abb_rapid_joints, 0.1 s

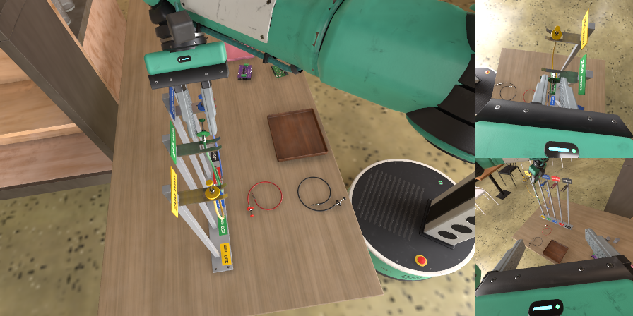R joints 83 31 -34 100 -79 84 -5, 573 -75 668, 21 83 -52, 97 -25 -1, 110. L joints 124 44 -131 68 -86 113 134, 617 547 472, -37 47 -80, 82 57 -4, 21. Torso joints 734. Camera 416 732 829, 30 -39 -87, -87 -49 -8
T_ROB_R: MoveAbsJ [82.8,31.3,-34.3,100.2,-79.5,84.0,-5.0], vmax, fine, tool0;
T_ROB_R: g_MoveTo 110.0;
T_ROB_L: MoveAbsJ [123.5,44.3,-131.3,67.8,-86.1,113.1,133.8], vmax, fine, tool0;
T_ROB_L: g_MoveTo 21.3;
Set_torso [733.7];

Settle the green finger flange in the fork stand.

T_ROB_L: MoveAbsJ [124.1,46.1,-129.6,68.3,-84.9,111.9,126.6], vmax, fine, tool0;
T_ROB_L: g_MoveTo 19.8;
